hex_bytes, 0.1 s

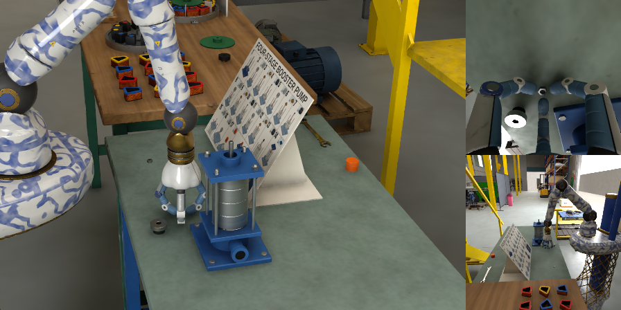R -102 954 1489, -1 100 0, 89 1 -46, 23, tips 0 -20 133, 17 10 132, -17 10 132. Base. Camera 958, 1 47 88, 100 -2 0

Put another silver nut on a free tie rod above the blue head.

7FC7FC80E800800800D5E800800800800800800800800800800800800
